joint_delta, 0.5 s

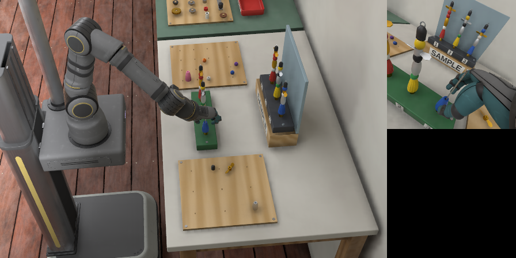R joints -10 6 -38 121 59 42 -62, 458 -73 84, 0 34 -94, 100 0 0, 35, tips 12 15 105, 20 63 106, 5 63 106. Torso joints 491. Base. Camera 360 -1191 1286, 3 67 -74, 100 -8 -3

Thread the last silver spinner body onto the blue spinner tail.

R516518470362343501733502t500499500i500501500m500501500 B500500500
